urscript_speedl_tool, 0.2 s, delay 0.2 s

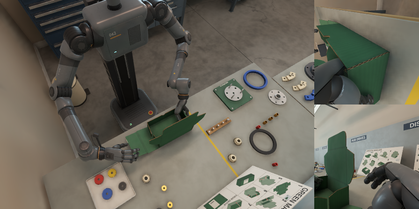R -124 937 237, 68 61 40, 72 -48 -50, 80, tips 17 -2 123, 28 94 125, 6 95 124, -17 93 121. L 198 989 429, 59 55 -59, 80 -32 51, 5, tips 17 -40 121, 25 -63 124, 6 -59 122, -14 -60 121. Base. Camera 1892, 1 88 47, 100 -2 0

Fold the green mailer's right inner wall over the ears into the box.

speedl(in_tool([-0.011, -0.049, -0.022, -0.01, -0.28, -0.65]), a=5) # right
rq_move(91) # right
set_thumb([0.000, 0.012, 0.001]) # right
set_index([-0.001, -0.039, 0.001]) # right
set_middle([0.000, -0.019, 0.000]) # right
set_ring([0.002, -0.015, 0.000]) # right
speedl(in_tool([0.000, 0.000, 0.000, 0.00, 0.00, 0.00]), a=5) # left
rq_move(254) # left
set_thumb([0.000, 0.000, 0.000]) # left
set_index([0.000, 0.000, 0.000]) # left
set_middle([0.000, 0.000, 0.000]) # left
set_ring([0.000, 0.000, 0.000]) # left
set_base([0.000, 0.000, 0.00])
